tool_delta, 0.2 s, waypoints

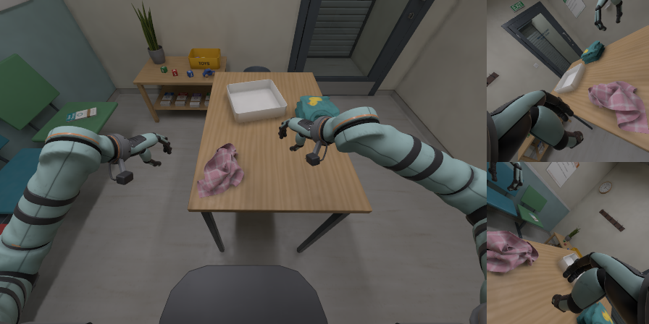R 128 384 362, -13 97 21, -50 -25 83, 33, tips 13 18 104, 17 63 105, 4 64 105. L -228 401 320, 11 98 17, -44 20 -88, 29, tips 13 -20 104, 18 -61 105, 3 -62 105. Base. Head 0 48. Camera 1400, 0 80 60, 100 0 0

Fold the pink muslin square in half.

R520528513500500486499t500497500i500501500m500499500 L517504520495501504499t500502500i500501500m500501500 B500500500
